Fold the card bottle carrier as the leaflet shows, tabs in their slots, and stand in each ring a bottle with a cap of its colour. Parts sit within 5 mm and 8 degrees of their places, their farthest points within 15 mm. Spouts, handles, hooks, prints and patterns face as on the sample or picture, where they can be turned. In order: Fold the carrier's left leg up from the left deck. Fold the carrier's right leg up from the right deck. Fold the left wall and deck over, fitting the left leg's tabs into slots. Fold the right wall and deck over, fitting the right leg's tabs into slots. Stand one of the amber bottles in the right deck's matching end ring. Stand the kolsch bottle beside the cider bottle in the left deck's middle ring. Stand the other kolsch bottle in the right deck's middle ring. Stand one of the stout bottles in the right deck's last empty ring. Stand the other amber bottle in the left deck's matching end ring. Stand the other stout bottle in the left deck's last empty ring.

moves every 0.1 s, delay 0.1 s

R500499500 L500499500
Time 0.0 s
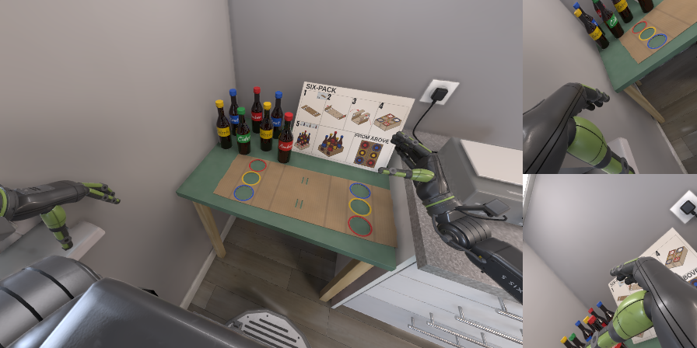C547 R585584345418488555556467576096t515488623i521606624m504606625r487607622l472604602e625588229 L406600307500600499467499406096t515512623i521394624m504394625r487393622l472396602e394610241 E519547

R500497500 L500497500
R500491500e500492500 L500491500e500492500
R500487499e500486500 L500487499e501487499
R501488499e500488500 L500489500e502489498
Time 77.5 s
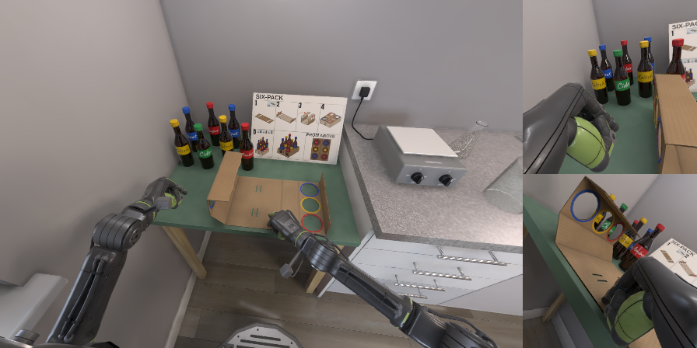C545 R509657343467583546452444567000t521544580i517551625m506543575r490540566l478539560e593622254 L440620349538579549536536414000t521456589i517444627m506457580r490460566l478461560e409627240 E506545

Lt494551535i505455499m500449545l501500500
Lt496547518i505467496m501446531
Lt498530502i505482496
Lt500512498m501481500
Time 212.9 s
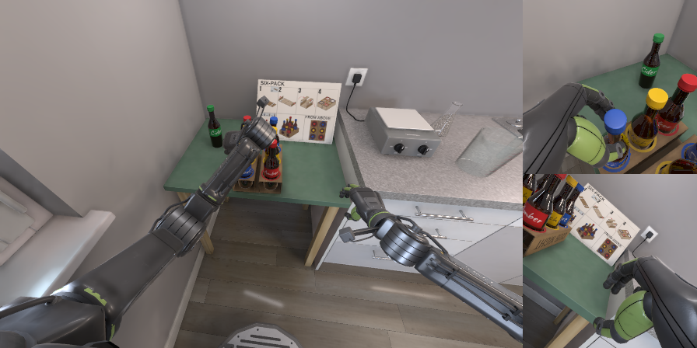C545 R567626341500588547500453588044t515517624i524576625m506576625r490540566l478539560e622596242 L484608392517582555596500471043t515482624i524424625m506425625r490460560l478459554e454603307 E506545

Li500501500r500500503l501502505
Li500502500r500500502
Lr500500502
Lr500500502l500500502
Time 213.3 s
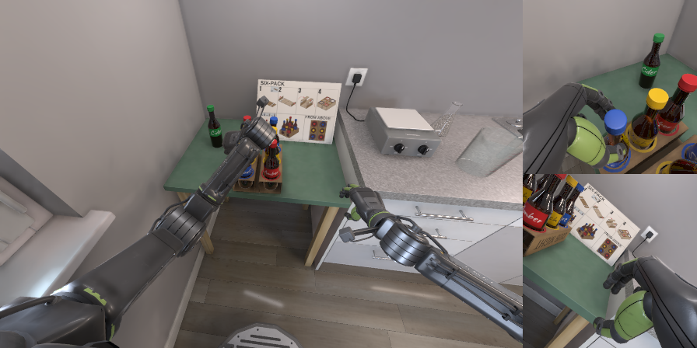C545 R567626342500588547500453588044t515517624i524576625m506576625r490540566l478539560e621596242 L484608392517582555596500471043t515482624i524424625m506425625r490460563l478461558e454603307 E506545

L499498499r500500502
Lr500500502
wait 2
L499492497
L498485496m500499500
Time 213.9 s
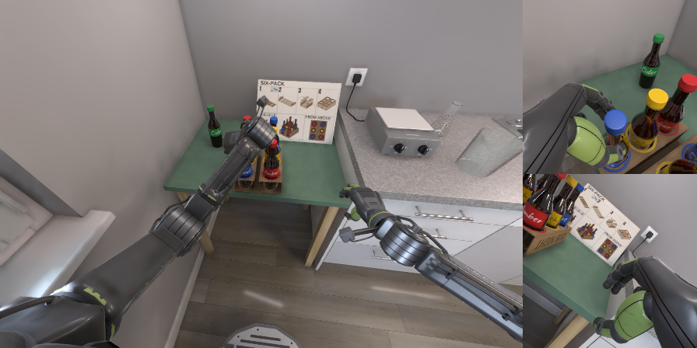C545 R567626342500588547500453588044t515517624i524576625m506576625r490540566l478539560e621596242 L484607392517582555596500471043t515482624i524424625m506425625r490460566l478461560e454602307 E506545

L497476494
L496470492i500499500
L491470492
L484473492
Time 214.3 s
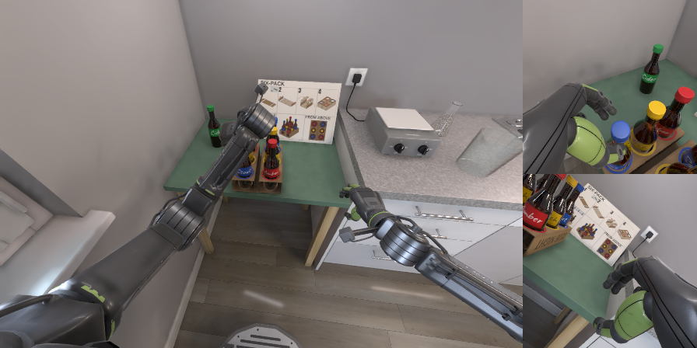C545 R567626341500588547500453588044t515517624i524576625m506576625r490540566l478539560e621596242 L483596389517582555596500471043t515482624i524424625m506424625r490460566l478461560e454600309 E506545

L474478492e482495505
L466482493
L463484493
L464485492e488505497
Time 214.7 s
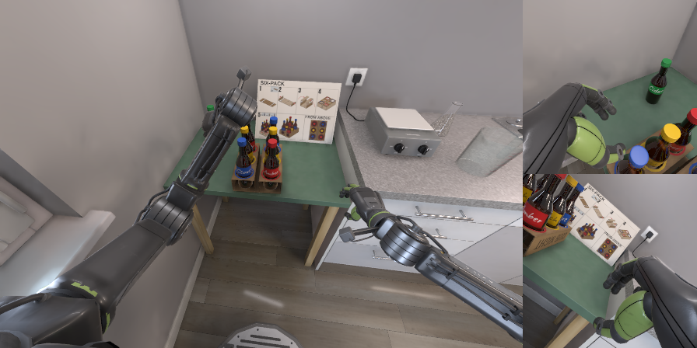C545 R567626342500588547500453588044t515517624i524576625m506576625r490540566l478539560e622596242 L471587387517582555596500471044t515482624i524424625m506424625r490460566l478461560e447598311 E506545

L464485492e497508495
L466486493e499506496
L474488494e499503498
L483492496e499501499
